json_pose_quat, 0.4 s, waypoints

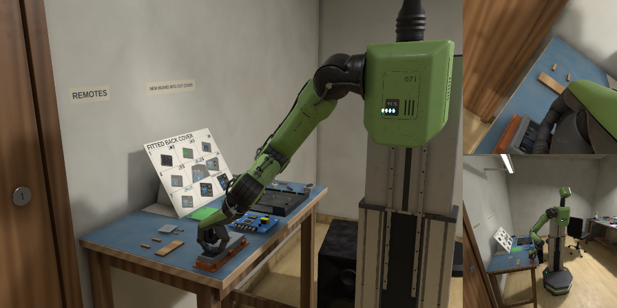R 306 -428 34, 0 -1 -100, 3 -100 1, 0, tips 18 40 107, 20 51 108, 6 43 71, -10 41 64. Base. Camera 1102 161 534, -82 -53 -22, -54 84 -3
{"arm": {"position": [0.306, -0.428, 0.034], "rotation": [0.005, 1.000, 0.015, 0.002], "gripper": 0.000, "thumb": [0.018, 0.040, 0.107], "index": [0.020, 0.051, 0.108], "middle": [0.006, 0.043, 0.071], "ring": [-0.010, 0.041, 0.064]}, "base": [0.000, 0.000, 0.000]}

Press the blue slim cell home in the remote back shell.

{"arm": {"position": [0.306, -0.427, 0.031], "rotation": [0.006, 1.000, 0.015, 0.002], "thumb": [0.017, 0.041, 0.106], "index": [0.020, 0.048, 0.107], "middle": [0.007, 0.044, 0.068], "ring": [-0.010, 0.042, 0.061]}}
